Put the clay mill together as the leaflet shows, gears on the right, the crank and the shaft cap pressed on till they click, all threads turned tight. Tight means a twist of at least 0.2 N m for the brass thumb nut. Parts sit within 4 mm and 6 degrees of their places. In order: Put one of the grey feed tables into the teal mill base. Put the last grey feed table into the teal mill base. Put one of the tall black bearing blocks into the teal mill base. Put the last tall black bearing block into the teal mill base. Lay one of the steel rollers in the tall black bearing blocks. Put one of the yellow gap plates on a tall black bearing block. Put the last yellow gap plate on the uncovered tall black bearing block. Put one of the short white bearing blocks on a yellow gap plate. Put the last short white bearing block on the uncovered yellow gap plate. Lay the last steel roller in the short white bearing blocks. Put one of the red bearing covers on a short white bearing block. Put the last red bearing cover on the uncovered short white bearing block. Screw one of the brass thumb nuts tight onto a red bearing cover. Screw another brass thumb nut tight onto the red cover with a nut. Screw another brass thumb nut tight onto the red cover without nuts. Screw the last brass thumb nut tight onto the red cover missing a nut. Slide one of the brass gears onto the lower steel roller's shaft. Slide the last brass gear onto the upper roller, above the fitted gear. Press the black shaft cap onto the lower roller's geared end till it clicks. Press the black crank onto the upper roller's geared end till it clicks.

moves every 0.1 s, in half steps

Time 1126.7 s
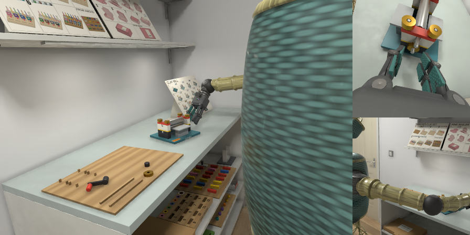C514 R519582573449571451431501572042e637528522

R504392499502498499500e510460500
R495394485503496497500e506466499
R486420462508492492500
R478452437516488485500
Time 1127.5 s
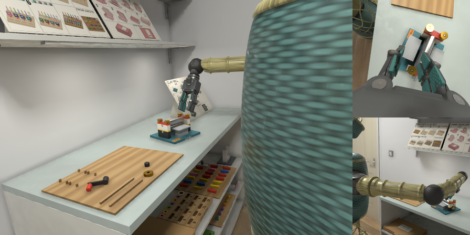C514 R510564548473589462419500559042e637513523

R466512402525480481500e466482506
R466510402527480482500
R464512401529480482500
R463514403528480484503e447476506
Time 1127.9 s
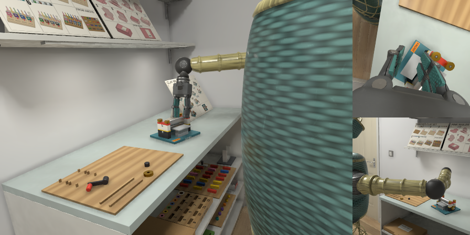C514 R502567527490597479412501547042e628508524

R465514403528480486500e441474505
R467514404530482486500e436472503
R467510404532482487500e423474502
R465512403529480488500
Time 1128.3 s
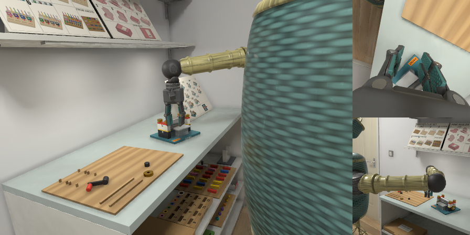C514 R495570506501600501406500534045e614502525

R463512403529480490500
R465512405531480491500e403472492
R467512404533480491500e393472485
R465512403532482493500e386472479
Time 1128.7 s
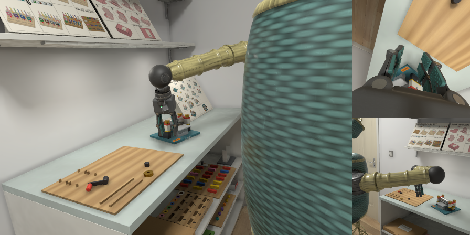C514 R487573486505597525402500520045e593496523

R463510403532482495500e377472471
R465512405532480495500e375476464
R465514405531480497500e371476455
R465512405531482497503e369478446
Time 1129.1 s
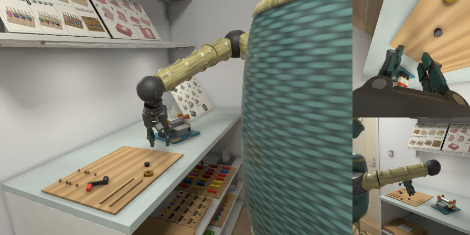C514 R479575465503588548400500506045e566490516

R465512403531482499500e364482433
R465512405531480501500e368480424
R469512415529482501500e377452411
R474516428524486502500e388430398
